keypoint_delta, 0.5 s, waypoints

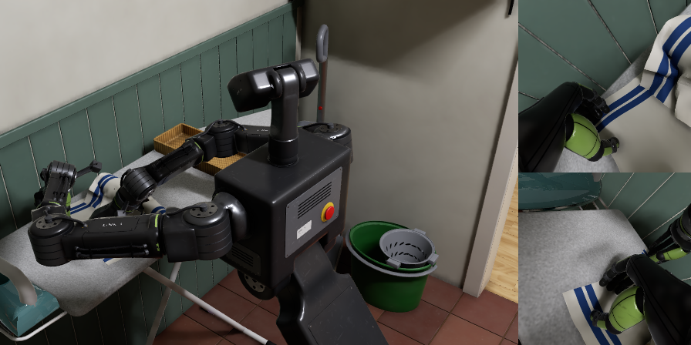R -396 1053 1250, 0 100 -1, -99 0 14, 40, tips 14 19 124, 21 73 125, 4 73 125, -13 74 122, -27 77 109. L -547 1053 1382, 0 100 0, 64 0 -77, 40, tips 15 -19 124, 21 -74 125, 4 -74 125, -13 -75 122, -28 -76 109. Base. Camera 1947, 0 55 83, 100 0 0

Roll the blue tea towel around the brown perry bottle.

R496501504487500501516501497t501508500i500493500m500492500r500490500l500490500 L504502497489500513510501487t501491500i500508500m500510500r500510500l500510500 B500500500
